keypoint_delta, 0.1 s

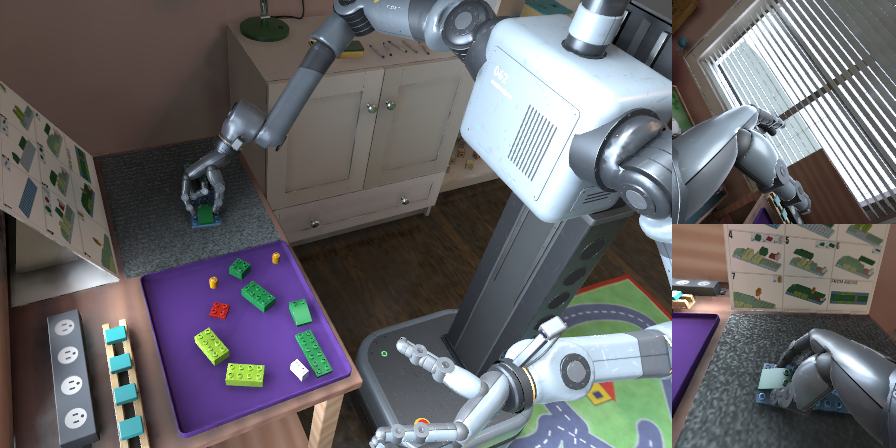R -214 824 867, 12 87 -47, -99 12 -4, 17, tips 16 24 123, 26 69 124, 6 45 63, -14 43 57. L 130 552 296, -96 -3 27, 27 -8 96, 96, tips 17 13 122, 29 -106 123, 6 -107 125, -18 -107 121. Base. Camera 849, 7 70 71, 99 -10 0

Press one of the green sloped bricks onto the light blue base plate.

R500501500507499501492501500t500494500i500505500m500499504r500499504 L500500500 B500500500
